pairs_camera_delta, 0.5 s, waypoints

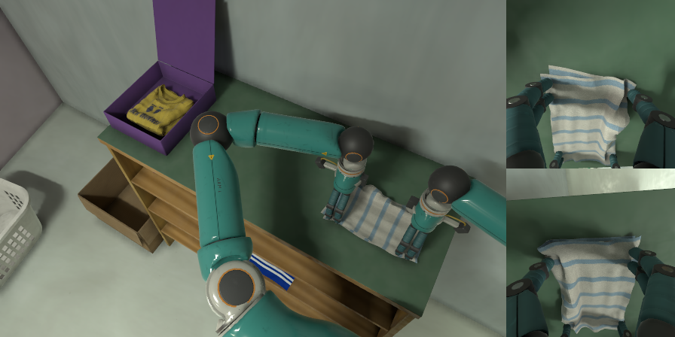R 384 150 941, 7 51 86, -53 75 -40, 110, tips 0 -64 146, 12 63 147, -12 64 147. L 233 73 1002, 10 53 84, 53 -75 40, 110, tips 0 64 145, 12 -63 147, -12 -63 146. Base. Camera 1758, -6 -55 -83

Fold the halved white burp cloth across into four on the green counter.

R: position x=+3 y=-3 z=+3 grip=+11 thumb thumb_x=+0 thumb_y=-5 thumb_z=+0 index index_x=+0 index_y=+7 index_z=+0 middle middle_x=+0 middle_y=+6 middle_z=+0 | L: position x=+3 y=-3 z=+3 rotation rx=+0.0 ry=-0.1 rz=+0.2 grip=+11 thumb thumb_x=+0 thumb_y=+5 thumb_z=+0 index index_x=+0 index_y=-8 index_z=-1 middle middle_x=+0 middle_y=-4 middle_z=+0 | base forward=+0 left=+0 turn_left=+0.0
